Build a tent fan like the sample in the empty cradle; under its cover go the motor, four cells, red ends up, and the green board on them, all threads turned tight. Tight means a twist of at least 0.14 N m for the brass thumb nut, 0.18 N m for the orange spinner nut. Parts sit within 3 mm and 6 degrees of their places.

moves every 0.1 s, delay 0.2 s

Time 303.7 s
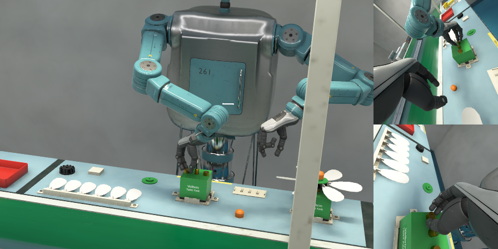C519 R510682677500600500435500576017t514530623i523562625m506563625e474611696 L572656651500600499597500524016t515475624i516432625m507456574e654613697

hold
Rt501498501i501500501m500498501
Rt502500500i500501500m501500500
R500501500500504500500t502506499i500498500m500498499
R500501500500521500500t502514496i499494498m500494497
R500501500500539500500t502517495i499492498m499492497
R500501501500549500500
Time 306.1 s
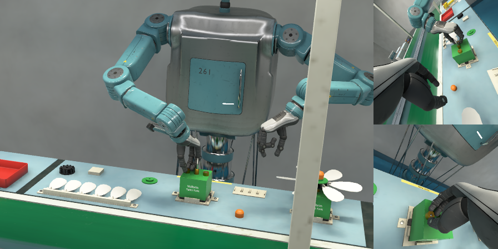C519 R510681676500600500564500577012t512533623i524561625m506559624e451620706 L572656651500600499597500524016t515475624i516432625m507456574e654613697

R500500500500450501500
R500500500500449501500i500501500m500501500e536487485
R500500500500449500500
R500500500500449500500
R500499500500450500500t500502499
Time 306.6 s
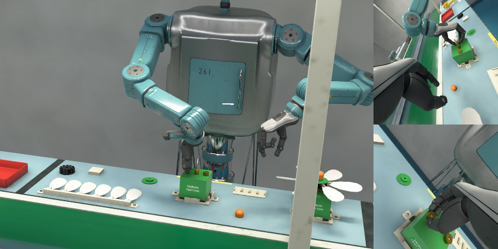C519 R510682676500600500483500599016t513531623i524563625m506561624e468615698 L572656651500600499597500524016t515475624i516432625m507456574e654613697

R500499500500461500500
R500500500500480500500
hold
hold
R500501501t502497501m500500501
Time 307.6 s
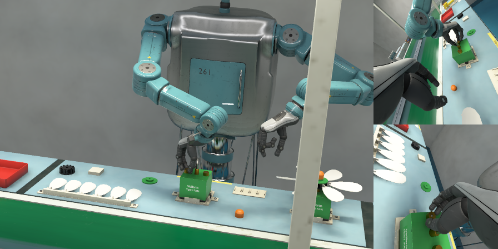C519 R510682677500600500458500591014t515532624i523561625m506561624e472613697 L572656651500600499597500524016t515475624i516432625m507456574e654613697

R499500501500551500500t503515495i499494498m500495499
R499500501500551499500t505514496
R499500500500551499500t507514496
R499500500500548500500i499493498
R499499501501531500500t511513496
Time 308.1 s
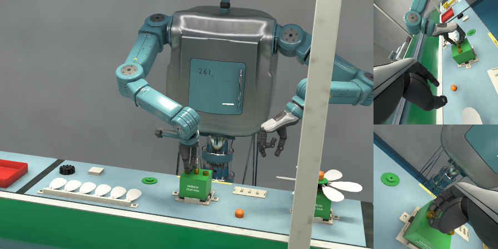C519 R510682676500600500546500589009t509535622i524560624m506558624e456617702 L572656651500600499597500524016t515475624i516432625m507456574e654613697

hold
R500500501500502500500
Rt511511497i497491497m500501500
hold
Rt510509497i498492497
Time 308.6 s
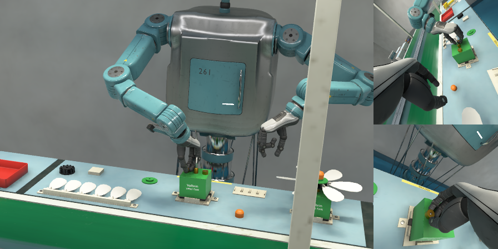C519 R510682676499600500568500573007t511536622i524561625m506556623e450619706 L572656651500600499597500524016t515475624i516432625m507456574e654613697

Rt505505499i500496499
R500499502t498501500i501500500m500499500
Rt498500499i500501500m500501500
R499499501500499500500t499500499i500502500
R499500501500485500500t500499499i500503500m500503500
R499500501500462500500t500498500i500503500m500504500
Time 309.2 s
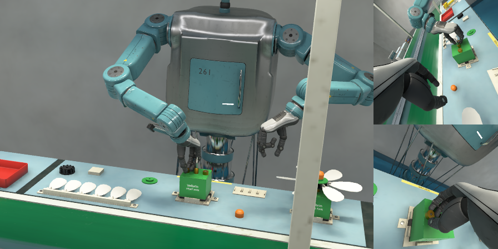C519 R510682676499600500568500573011t510534623i524562625m506556623e450619706 L572656651500600499597500524016t515475624i516432625m507456574e654613697

R500500501500447500500i500501500e542488481
R500500500500443500500t501499500m500502500
R500500500500442500500
R500500500500442500500
R500499500500457500500t500501500m500499500e520490494
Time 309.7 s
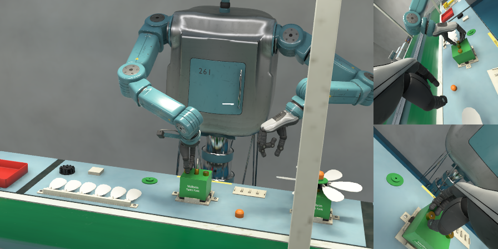C519 R510682677500600500500500600017t510531623i524565625m506561623e468614698 L572656651500600499597500524016t515475624i516432625m507456574e654613697

R500499500500479501500
hold
Rt500502499
hold
Rt505498501i500498500m501501502
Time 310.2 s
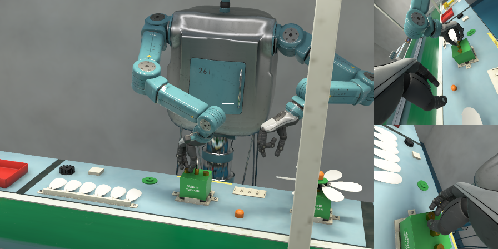C519 R510681677499600500452500587017t511531623i524565625m506560623e473612696 L572656651500600499597500524016t515475624i516432625m507456574e654613697

R500502500500501499500t504496502i500497501m501500503
Ri500496501m500499502
R500502499t501499500i500498500m500500501
R500501499500506500500t501511498i499496498m499496498
R500500500499526500500t502519495i498493497m499492496
R500500500499546500500t503523493i498491497m499489495
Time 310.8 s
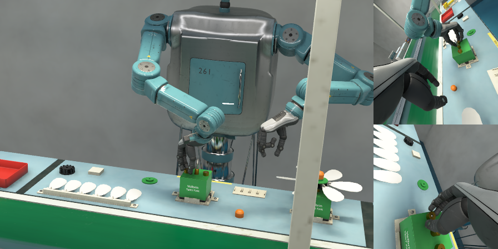C519 R510682676500600500453500588018t515528624i524561625m506561626e473612697 L572656651500600499597500524016t515475624i516432625m507456574e654613697

R500500500500556500500t502512496i499495498m500494497
R501500501501557500500t505514496i499494498m500493497e462509511
R501500500500557500500t507516494i498493497m500491496
R499500500500552500500t508518494i498491497
R499499500500533499500t510518494
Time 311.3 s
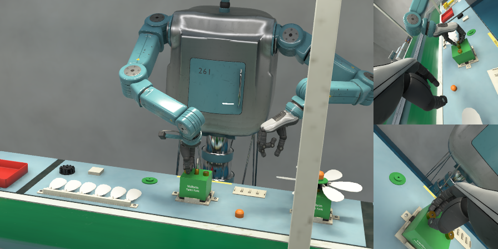C519 R510682676499600500535501594009t510534623i524559624m506558624e457617702 L572656651500600499597500524016t515475624i516432625m507456574e654613697

Rt511518494
Rm499491496
R500500500500500500500
Rt510517494m500492497
R500499500t505508498i499496499m500496499
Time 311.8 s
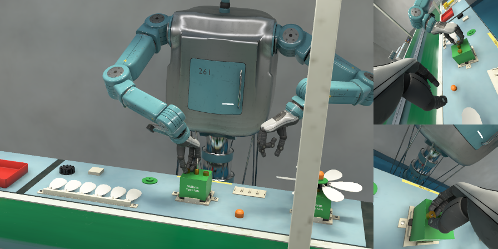C519 R510682676500600500568500573009t511534623i524559625m505558624e450619706 L572656651500600499597500524016t515475624i516432625m507456574e654613697

Rt499500500i500501500m501500500
R500498500t500499500m500501500
R500499500500499500500t500499500i500501500m500502500
R499499500500485500500t501498500i500502500m500502500
R499500501500463500500t501497500i500503500m500503500
R500500500500448500500m500503500e541488481
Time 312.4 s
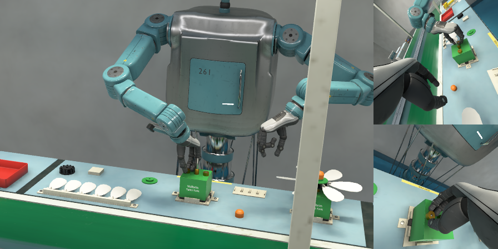C519 R510682676500600500567500575014t510532623i524561625m506561625e452619705 L572656651500600499597500524016t515475624i516432625m507456574e654613697

R500500500500443500500m500502499
R500500500500442500500m500502500
R500500500500443501500t502499500i500501500m500502500e532488491
R500500500500457501500t503498501i500502500
R500500500500479500500t503498501
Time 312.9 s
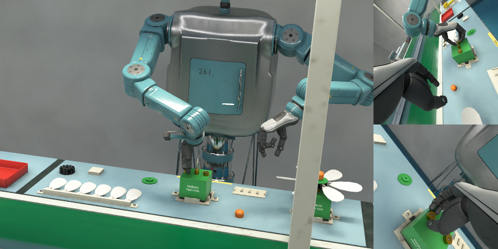C519 R510682677501600500479500598020t511529623i524564625m506564625e471613697 L572656651500600499597500524016t515475624i516432625m507456574e654613697

Rm500501501
hold
R500500500t501500500m500501500
Rt501504500i500498500m500496500
R500501500t501505500i500496500m500495500
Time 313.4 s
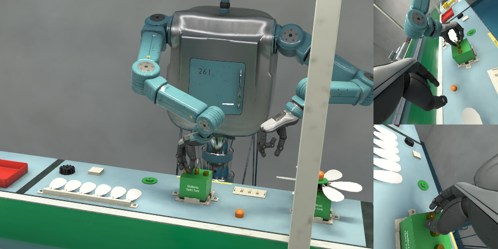C519 R510682676500600500452500588022t515528624i524566625m506566625e472612696 L572656651500600499597500524016t515475624i516432625m507456574e654613697

R500502500500501500500m500495500
Rt500504500i500496500m500496500
R500500500500506500500t500502499i499500500m500499499
R500500500500526500500t501510497i499497499m500495498
R500501500500546500500t502518494i498493498m500491496
R500500500500556500500t502521492i499491497m499490495e469509509
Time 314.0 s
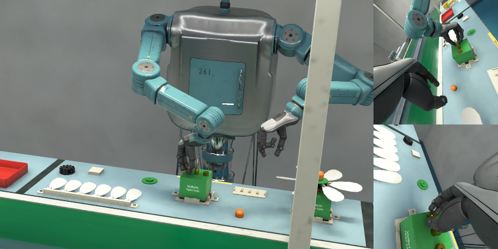C519 R510682676500600500459500591015t515531624i524562625m506561625e471613697 L572656651500600499597500524016t515475624i516432625m507456574e654613697

R500500501500558500500m499491496
R500500501500558500500t506520493i499491497m499489496
R499499501500552500500t508519493m500491496
R499499501501533499500t511519494e472505513
hold
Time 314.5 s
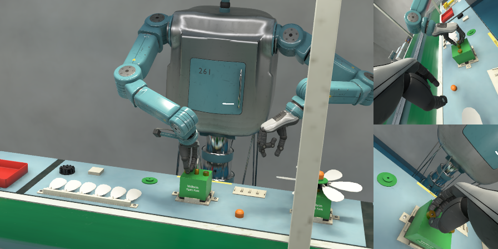C519 R510682676499600499553501585008t508535623i525559624m506558624e453619705 L572656651500600499597500524016t515475624i516432625m507456574e654613697

Rt512518494i497494498
Rt512516495m500491496
Rt511514496i498494498m500492497
R501499500t505507498i500496499m500496499
Rt498501499i501499499m499501500
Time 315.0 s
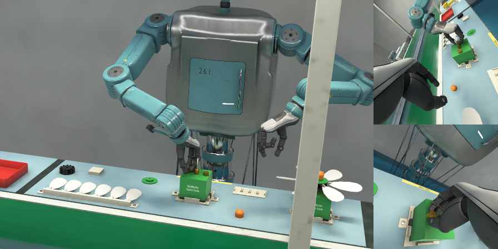C519 R510682676500600500568500573010t512534623i523560625m507559625e450619706 L572656651500600499597500524016t515475624i516432625m507456574e654613697

R499498501t498500499i501500499m499502500
R499498501499499501500t499500500i500501500m500503500
R500499500499485501500t500499500i500502500m500503500
R500500500500463500500t500498500i500503500m500503500
R500500500500448500500t500497500m500503500
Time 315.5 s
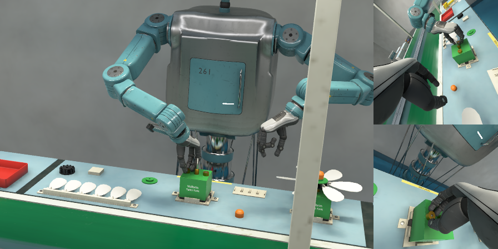C519 R510681677500600500566501575014t510532623i525561625m506561625e451618705 L572656651500600499597500524016t515475624i516432625m507456574e654613697

R500500500500443500500
R500500500500442501500t501498500i500501500m500502500e539487486
R500500500500442501500t503498500i499502500
R499500500500457501500t504498501i499502501m500501500
R500500500500480500500t504499501
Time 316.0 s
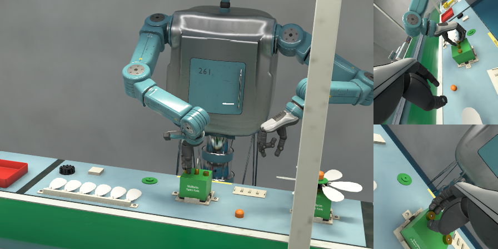C519 R510682676500600499479501598020t510529623i525564624m506565625e470613697 L572656651500600499597500524016t515475624i516432625m507456574e654613697

R500500500500495500500i500501501
hold
R500500500
Rt501504500i500496500m500497500
R500501500t501506500i500494500m500496500
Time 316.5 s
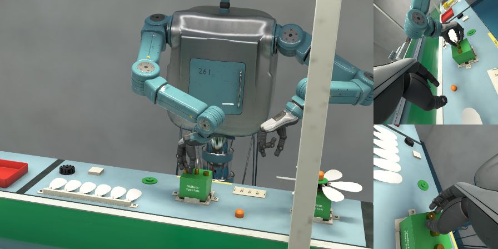C519 R510682676500600500452500588023t514528624i524566626m506566625e472612696 L572656651500600499597500524016t515475624i516432625m507456574e654613697

R500502500500501500500i500494500m500496500
Rt500501500i500498500m500498500
R500500500500506500500t500506498i499498499m500499499
R500500500500526500500t501513496i499495498m500496498
R500501500500546500500t502519493i498492497m500493497e479507505
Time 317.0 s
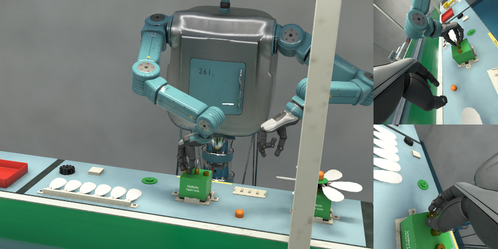C519 R510682676500600500453500588015t515531625i524560626m506562625e472613697 L572656651500600499597500524016t515475624i516432625m507456574e654613697

R500500501500555500500t503519493i498491497m500492497
R500500501500557499500t505519493i498491497
R501500501500558499500m499491496e456511518
R501500500501553500500t510519493m499492496
R500499500501533500500t511518494i498491496m500494497
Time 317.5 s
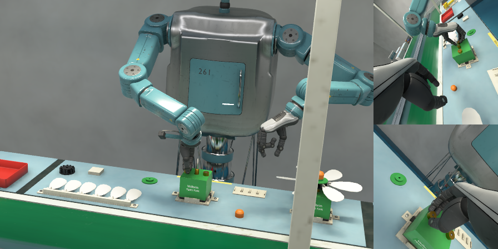C519 R510682676500600499535501594009t509535623i524559625m506560624e456618703 L572656651500600499597500524016t515475624i516432625m507456574e654613697

R500499500500512499500t512517494m500495498
hold
Rt510516494i498492497
hold
R501499501500495500500t505508498i499496499m500497499
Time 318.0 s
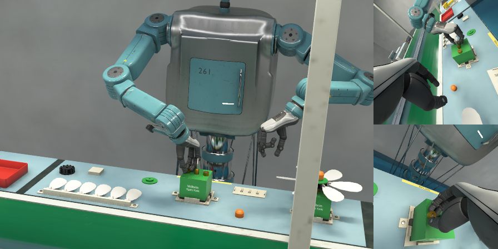C519 R510682676500600500569500573009t511535623i524559625m506560624e450619707 L572656651500600499597500524016t515475624i516432625m507456574e654613697

R501499501500488500500t499500500i499500500m500499500
R501499500500484500500t499499500i500501500m500501500
R501499500500484500500t499499500i500502500m500502500
R501499500500488500500t500499500i500502500m500503500
Rt500499500i500503500m500503500
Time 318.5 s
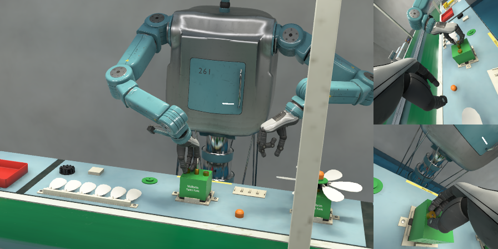C519 R510682676500600500556499583013t511532624i525560625m506561624e454618704 L572656651500600499597500524016t515475624i516432625m507456574e654613697

R499500500499498501500t500499499m500501500
hold
hold
R500500500t501499500i500501500m500501500
Rt502498501
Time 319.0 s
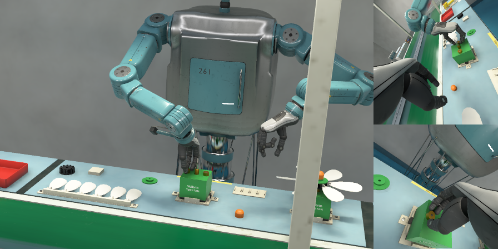C519 R510682676500600500549501587018t512530623i525564625m506564624e455618703 L572656651500600499597500524016t515475624i516432625m507456574e654613697

R500498500t503498501i499502500m500502501
R500492500
R497486501
R489487504
R478491507e477494505
R465496511e467494511
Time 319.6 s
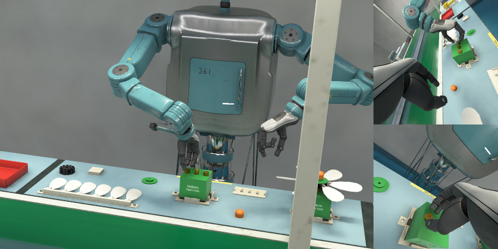C519 R508677677500600499549501587022t514528624i524565625m506565625e452616704 L572656651500600499597500524016t515475624i516432625m507456574e654613697

R456499514
R451501516
R449502517
R449503517501501500500
R449503517
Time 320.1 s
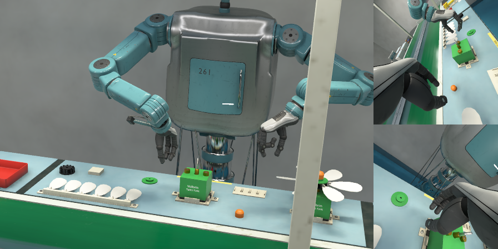C519 R486677685500600499549501587022t514528624i524565625m506565625e433614715 L572656651500600499597500524016t515475624i516432625m507456574e654613697

R449504517501502500500e469490529
R449505517501503500500e471489529
R449505517500503500500
R449505517500503500500
R449505516500503500500
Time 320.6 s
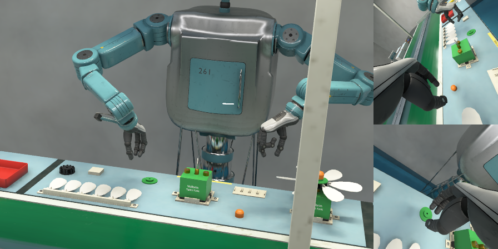C519 R460679696500600500553500585022t514528624i524565625m506565625e418610731 L572656651500600499597500524016t515475624i516432625m507456574e654613697

R449506516500503501500
R449507517501503501500
R449507517
R449508517500502500500
R450508516e493492515
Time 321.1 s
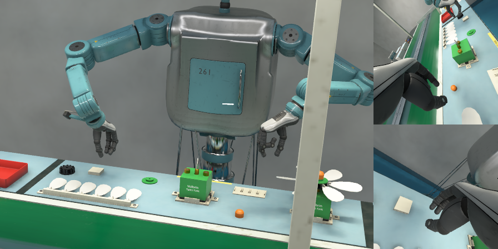C519 R433682706500600501557499582022t514528624i524565625m506565625e411606745 L572656651500600499597500524016t515475624i516432625m507456574e654613697

R450509516e495493511
R452510515
R459511513
R469512510
R482513506
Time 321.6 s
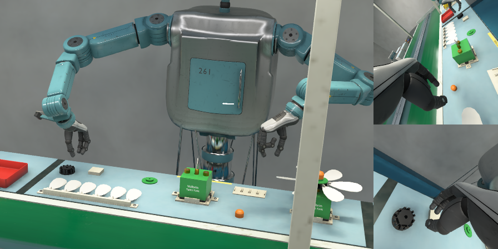C519 R409687715501600500558499582022t514528624i524565625m506565625e409604751 L572656651500600499597500524016t515475624i516432625m507456574e654613697

R492513502
R498509501
hold
hold
Rt501498500i500501500m500501500
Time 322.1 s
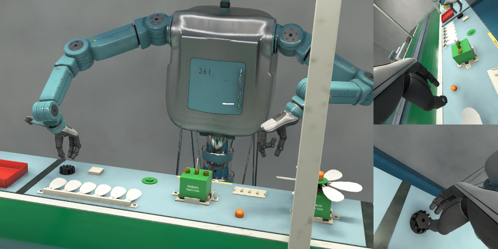C519 R404692717500600500558500582022t514528624i524565625m506565625e410606750 L572656651500600499597500524016t515475624i516432625m507456574e654613697

R500501499t501493500i500507500m500507500
R500503499t501487500i500512500m500512500
R500505500t500484500i500516500m500516500
R500506500t500485500i500514500m500515500
R500507500500499501500i500509500
R500508500
